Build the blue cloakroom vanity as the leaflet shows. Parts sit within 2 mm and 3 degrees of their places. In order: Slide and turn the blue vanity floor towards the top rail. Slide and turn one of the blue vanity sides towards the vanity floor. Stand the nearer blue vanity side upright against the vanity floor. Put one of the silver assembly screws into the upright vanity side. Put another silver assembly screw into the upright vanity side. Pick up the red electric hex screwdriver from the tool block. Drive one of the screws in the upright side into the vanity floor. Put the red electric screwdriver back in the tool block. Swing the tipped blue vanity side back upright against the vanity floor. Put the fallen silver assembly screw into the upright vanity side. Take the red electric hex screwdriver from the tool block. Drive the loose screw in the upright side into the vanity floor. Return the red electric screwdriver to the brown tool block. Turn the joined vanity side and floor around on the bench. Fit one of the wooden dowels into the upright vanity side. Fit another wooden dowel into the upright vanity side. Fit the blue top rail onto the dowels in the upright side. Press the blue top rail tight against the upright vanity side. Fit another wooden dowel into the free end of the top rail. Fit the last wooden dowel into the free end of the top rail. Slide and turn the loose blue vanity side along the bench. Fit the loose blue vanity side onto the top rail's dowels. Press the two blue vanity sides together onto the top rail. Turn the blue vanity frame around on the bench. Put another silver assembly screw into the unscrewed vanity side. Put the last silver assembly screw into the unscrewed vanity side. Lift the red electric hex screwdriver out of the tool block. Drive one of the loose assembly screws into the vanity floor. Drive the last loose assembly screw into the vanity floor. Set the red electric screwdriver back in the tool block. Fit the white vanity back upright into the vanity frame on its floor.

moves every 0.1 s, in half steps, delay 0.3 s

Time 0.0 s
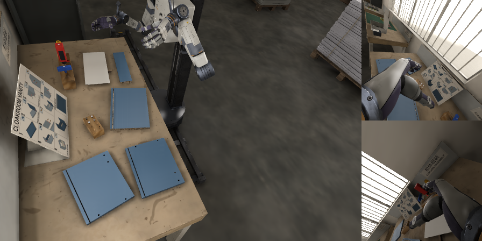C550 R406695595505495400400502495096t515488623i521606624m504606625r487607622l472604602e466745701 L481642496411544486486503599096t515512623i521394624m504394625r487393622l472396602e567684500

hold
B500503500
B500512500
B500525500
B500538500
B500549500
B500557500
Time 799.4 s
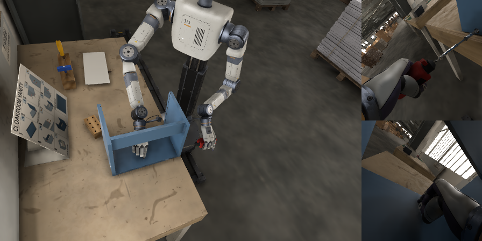C550 R495750394508588454514453413000t521544580i517549625m506544574r490540566l478539560e461680504 L579765426501598482468517593001t515464622i521442624m505453621r488450621l472411609e622722523

Ri503484493 L486500490
Ri503486494 L485498491t503475490r501500500l501498499
Ri503485493
Ri503486494 L485498491
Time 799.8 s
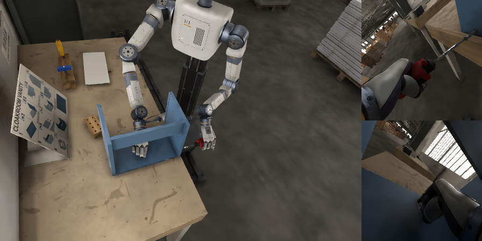C550 R495750394508588454514453413000t521544580i517549625m506543574r490540566l478539560e461680504 L579765426501598482468517593001t515464622i521442624m505453621r488450621l472411609e622722522

hold
Ri503484493 L485500488
Ri503485494 L485500488e497502492
Le503500486
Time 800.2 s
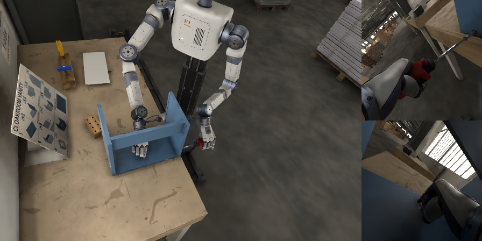C550 R495750394508588454514453413000t521544580i517549625m506543574r490540566l478539560e461680504 L578765426501599483468517593001t515464622i521442624m505453621r488449621l473412609e621722522

L485498488
hold
hold
hold
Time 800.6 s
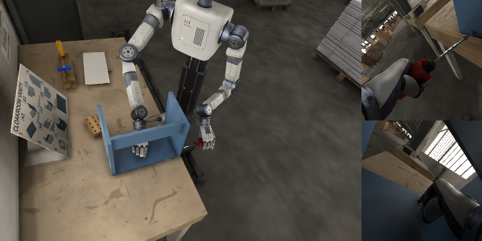C550 R495750394508588454514453413000t521544580i517548625m506543574r490540566l478539560e461680504 L578765426501599483468516593001t515464622i521442624m505453621r488449621l473412609e622722521

hold
hold
hold
hold
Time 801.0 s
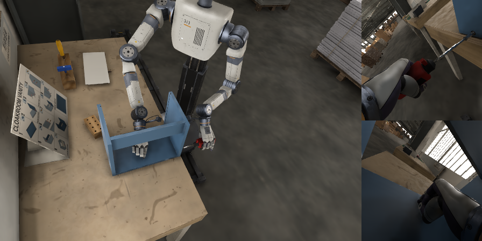C550 R495750394508588454514453413000t521544580i517548624m506543574r490540566l478539560e461680504 L577765426501599483468516593001t515464622i521442624m505453621r488449621l473412609e622722521

Ri502487494 L486500490
hold
L485498488t503476490r499501500l500497499
Ri498488494 L484498489
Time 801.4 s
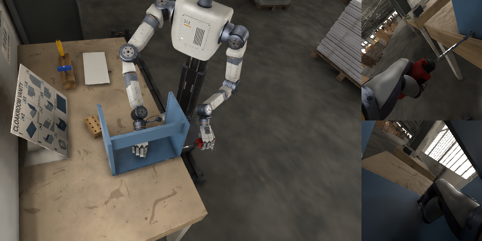C550 R495750394508588454514453413000t521544580i517548624m506543574r490540566l478539560e461680504 L577765426501599483468516593001t515464622i521442624m505453621r488449621l473411609e622722521

L483498487
R505550508507498503500i498491495 Lr500499500
R499548506i501492496 L483498487
Ri500491496 L481498488
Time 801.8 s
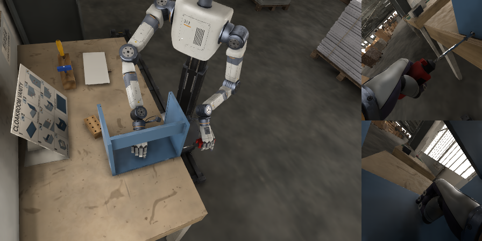C550 R495750394508588454514453413000t521543580i520545623m506543574r490540566l478539560e461680503 L577765426501599483468516593001t514464621i521442624m505453621r488449621l472410609e622723520

Ri497492496 Li499513496r500502499
Ri498493496 L481498488
hold
Ri501491496
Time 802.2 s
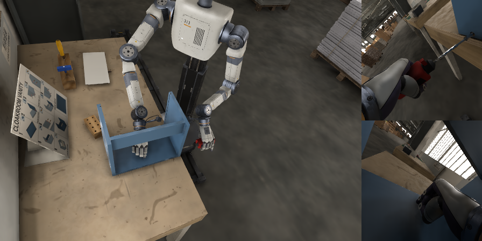C550 R495750394508589454514454413000t521544580i520546624m506543574r490540566l478539560e461680503 L577765425501599483468516593001t514464621i521442624m505453621r488448621l472409609e621723520

Ri501492496 Lt504477491i499514495r500500501
hold
Ri501491496
Ri501492497 Lr500499500
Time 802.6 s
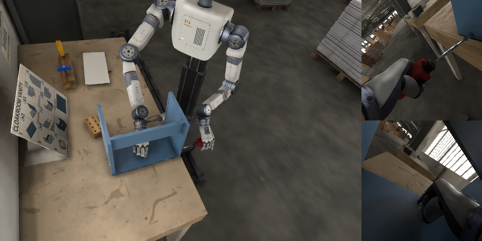C550 R496750394508588454514453413000t521544580i517547624m506543574r490540566l478539560e461680503 L576765425500599483468516593001t514464621i521442624m505453621r488449621l472409609e621723520

Ri501491496
L484500489
R494550502 Lr500501499
Ri501492497 L483500487
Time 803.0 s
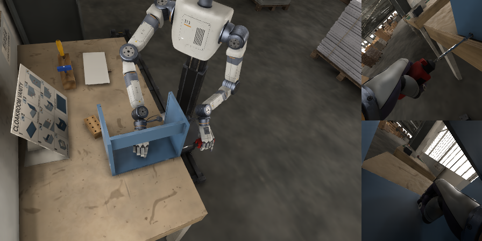C550 R496750394508588454514453413000t521544580i517547624m506543574r490540566l478539560e461680503 L576765425500599483468516593001t514464621i520442624m505453621r488448622l472409609e621723520

hold
Ri501492497 L483498487
Ri500492497 L483498487
Ri500493497 L481498486
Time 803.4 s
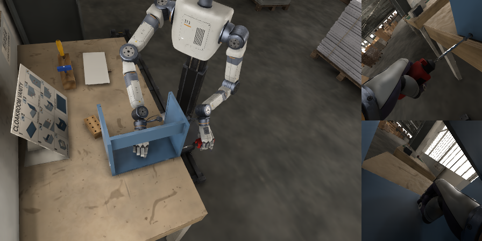C550 R496750394508588454514453413000t521544580i517547624m506543574r490540566l478539560e461680503 L576765425500599483468516593001t514464621i520442624m505453621r488449621l472409609e620723520

L480500487
L480500487
L480498487
L480498487
